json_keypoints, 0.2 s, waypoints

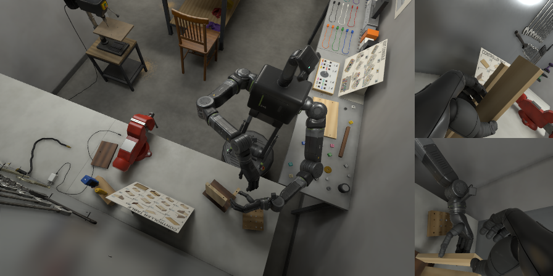R 549 60 366, 39 -5 -92, 23 97 5, 44, tips 15 17 124, 21 76 125, 4 76 125, -13 77 121, -27 78 110. L 612 52 210, -12 -97 -22, -97 16 -16, 40, tips 15 -16 125, 21 -72 126, 4 -70 126, -13 -65 121, -27 -88 110. Base. Camera 830 13 1380, -35 -21 -91, -50 87 -1
{"right": {"points": [502.8, 65.3, 476.5, 541.8, 28.4, 364.5, 556.5, 91.0, 367.5], "thumb": [15.0, 17.0, 124.5], "index": [21.2, 76.3, 125.1], "middle": [4.0, 76.4, 124.9], "ring": [-12.6, 76.9, 121.4], "little": [-27.2, 78.5, 109.5]}, "left": {"points": [626.5, 168.2, 236.6, 582.6, 56.8, 205.6, 640.7, 47.2, 215.2], "thumb": [15.1, -16.4, 124.6], "index": [20.7, -71.9, 125.8], "middle": [4.4, -70.2, 125.7], "ring": [-12.7, -64.8, 120.8], "little": [-27.3, -87.7, 109.6]}, "base": [0.0, 0.0, 0.000]}

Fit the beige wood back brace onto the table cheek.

{"right": {"points": [502.7, 65.4, 476.6, 541.7, 28.3, 364.5, 556.5, 91.3, 367.6], "thumb": [14.8, 16.8, 124.4], "index": [21.2, 76.2, 125.0], "middle": [4.4, 76.5, 124.9], "ring": [-12.6, 77.6, 121.5], "little": [-27.2, 78.6, 109.5]}, "left": {"points": [626.3, 167.1, 224.7, 589.3, 54.8, 194.1, 633.6, 47.4, 201.4], "thumb": [18.1, -43.4, 118.6], "index": [20.6, -55.3, 121.7], "middle": [4.5, -60.7, 122.2], "ring": [-11.7, -64.8, 120.8], "little": [-27.9, -88.9, 109.7]}, "base": [-0.6, 0.2, 0.001]}
